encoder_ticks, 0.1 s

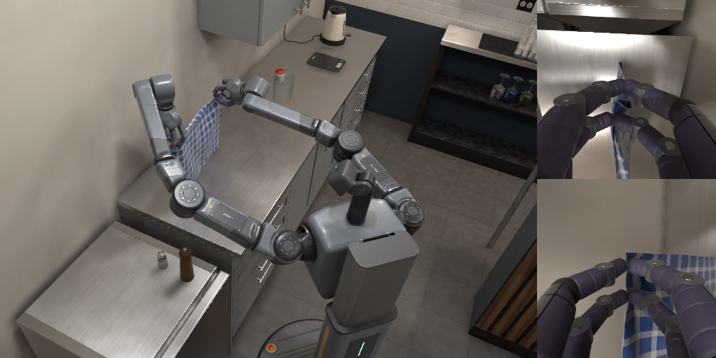R joints 104 -9 -92 41 74 -44 -158, 940 216 1249, 76 39 -52, -37 -40 -84, 0, tips 22 -8 177, 22 11 177, -22 10 177, -22 -7 177. L joints 123 56 -100 53 -86 115 42, 643 501 1252, 0 0 -100, 69 72 0, 0, tips 22 4 177, 22 -8 178, -22 -25 173, -22 -6 170. Torso joints 608. Camera -801 677 2449, 67 -28 -69, -33 -94 7
3226,1948,998,2513,2889,1543,254,0,22,-8,177,22,11,177,-22,10,177,-22,-7,177,3452,2686,908,2648,1067,3359,2526,0,22,4,177,22,-8,178,-22,-25,173,-22,-6,170,608

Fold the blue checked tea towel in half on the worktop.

3225,1950,998,2516,2887,1545,257,0,22,23,159,22,-34,149,-22,-34,149,-22,37,148,3452,2686,908,2647,1067,3359,2524,0,22,-27,158,22,38,146,-22,5,160,-22,-32,151,608
